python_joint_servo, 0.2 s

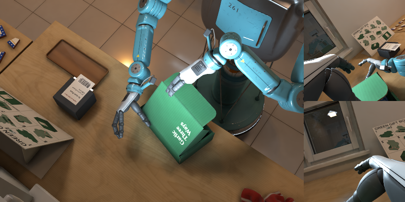R joints 40 23 -47 70 -29 -8 132, 661 -101 86, 48 77 -41, 87 -41 27, 96, tips 15 -12 123, 21 106 124, 4 106 126. L joints 68 17 -61 116 33 -90 66, 473 -28 242, 11 -25 -96, -95 25 -17, 96, tips 15 10 123, 21 -104 125, 4 -105 125. Torso joints 364. Base. Camera 992 265 1382, -32 -27 -91, -60 80 -2
right.servo_j([0.691, 0.396, -0.820, 1.216, -0.508, -0.147, 2.304])
right.gripper.move(0.096)
right.move_thumb(0.015, -0.012, 0.123)
right.move_index(0.021, 0.106, 0.124)
right.move_middle(0.004, 0.106, 0.126)
left.servo_j([1.185, 0.304, -1.056, 2.030, 0.581, -1.568, 1.150])
left.gripper.move(0.096)
left.move_thumb(0.015, 0.010, 0.123)
left.move_index(0.021, -0.104, 0.125)
left.move_middle(0.004, -0.105, 0.125)
torso.move(0.364)
base.move(0.000, 0.000, 0.000)

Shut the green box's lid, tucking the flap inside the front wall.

right.servo_j([0.691, 0.395, -0.820, 1.214, -0.508, -0.146, 2.304])
left.servo_j([1.208, 0.262, -1.045, 1.881, 0.629, -1.512, 1.080])
left.move_thumb(0.015, 0.010, 0.124)
left.move_index(0.021, -0.104, 0.124)
